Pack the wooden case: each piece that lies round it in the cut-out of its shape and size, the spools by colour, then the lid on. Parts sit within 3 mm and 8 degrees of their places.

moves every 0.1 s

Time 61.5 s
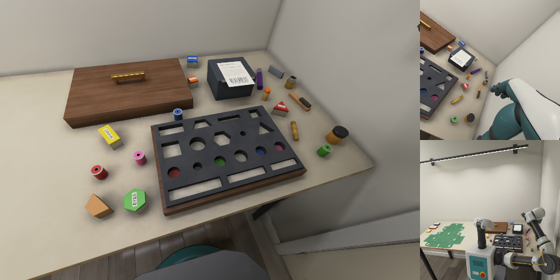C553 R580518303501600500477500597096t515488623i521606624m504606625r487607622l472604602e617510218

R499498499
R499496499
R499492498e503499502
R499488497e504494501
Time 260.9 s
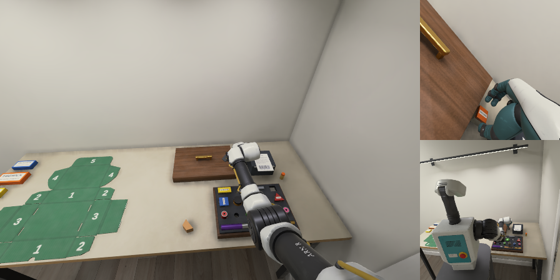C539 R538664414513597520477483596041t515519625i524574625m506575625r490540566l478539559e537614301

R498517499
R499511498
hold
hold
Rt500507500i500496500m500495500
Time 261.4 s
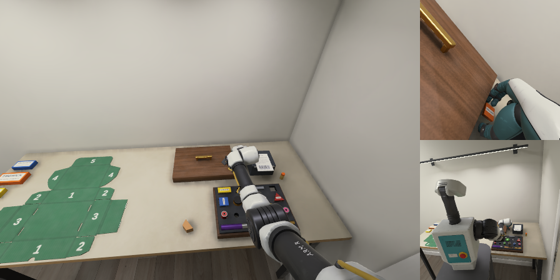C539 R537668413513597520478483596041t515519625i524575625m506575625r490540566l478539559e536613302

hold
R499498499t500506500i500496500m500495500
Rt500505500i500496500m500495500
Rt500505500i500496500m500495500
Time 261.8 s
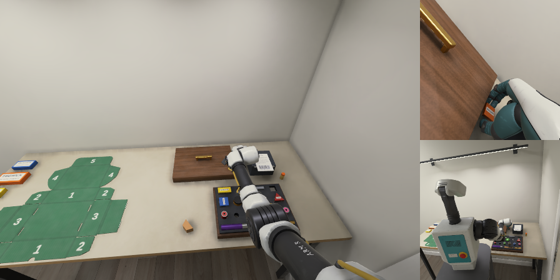C539 R537668413513597520478483596028t515527625i524570625m506569625r490540566l478539559e536613302

Rt500505500i500496500m500495500
Rt500500499i500496500m500500499
Rt500503499i500499500m500498499
Rt500509497i500498499m500496498r500500499l501500499
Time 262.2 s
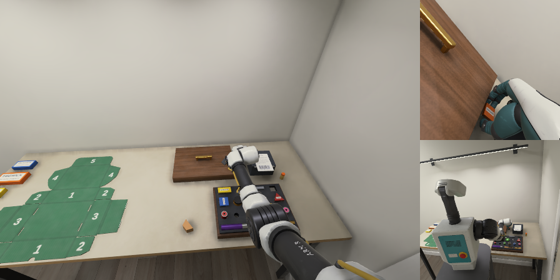C539 R537668413513597520478483596026t515527625i524567625m506567625r490540566l478539559e536613302

Rt501514497i500496499m500493498r500500497l501500497
Rt501515497i499495499m500493498
Rr500500497l501500497
Rt501513497r500500497
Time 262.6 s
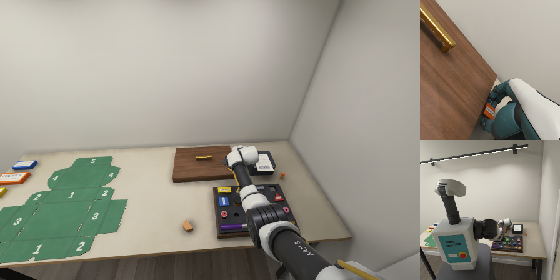C539 R537668413513597520478483596023t515529625i523567625m506567625r490540563l479539556e536613302

Rt500508498i500496499m500494498l500500498
Rr500500497l500500498
Rl500500498
R499491499r500501497l500501498
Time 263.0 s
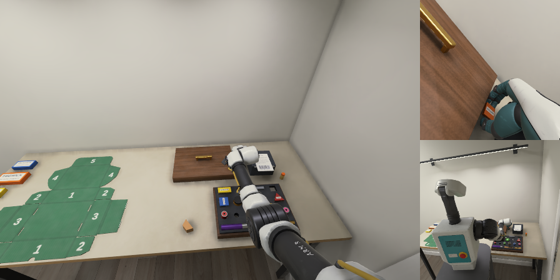C539 R537668413513597520478483596023t515529625i524567625m506567625r490540559l479540554e536613302

R499480499
R501465497500498500500
R503452494500496500500t501509497r500501499l500501498
R508451489499492500500
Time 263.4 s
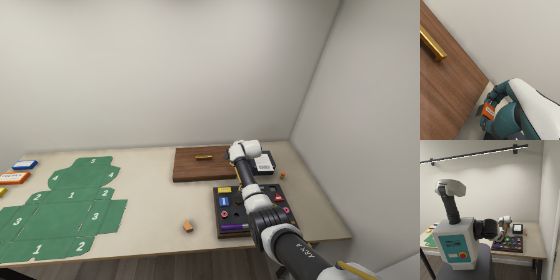C539 R538660413513597520476483596023t515529625i524567625m506567625r490541558l479541552e539615300

R512460484498487500500t501512497i499496499r500501499l500501499
R516475479497482500500t501513497i499495499m499493498r499501499
R517484477497480500500r499501499
R518491477497480500500r500501499
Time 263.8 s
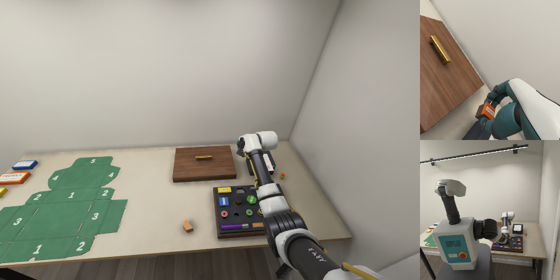C539 R543645406508598520455486588023t516529624i523567625m506567625r490542556l478542551e550617298

R517495477498480501500
R517498477498480501500
R517499477498481501500
R517498477499481501500
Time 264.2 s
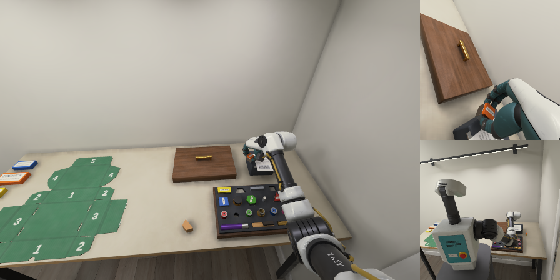C539 R550645397503598519433488574023t516529624i523567625m506567625r490543556l478542551e564616294

R517498477499481501500
R517498477499480501500
R517498477499481501500
R517498477500481501500
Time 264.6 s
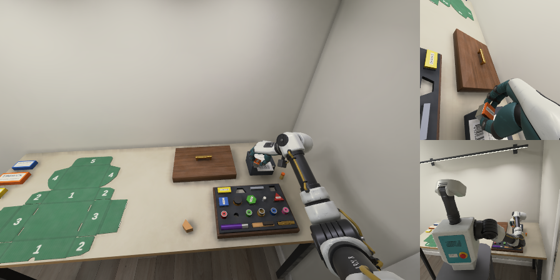C539 R556645388497598518416488553023t516529624i523567625m506567625r490543556l478542551e577612290

R517499477501481501500t500511497m500494498
R517499478501481501500t500512497
R517498478501481501500t500511497
R516498478501481501500t499510498i500496499m500495499
